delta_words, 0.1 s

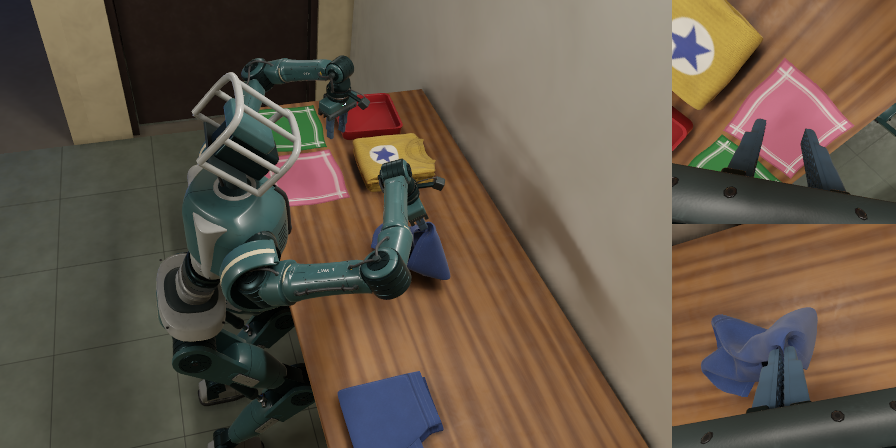R 278 1166 1169, 43 89 11, 24 0 -97, 3. L 57 1153 1533, 0 100 1, -71 0 -71, 38. Base. Camera 1384, 3 71 70, 100 -5 0

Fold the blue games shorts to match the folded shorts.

R right 9 down 28 near 34 tipnear 1 tipleft 3 open 3
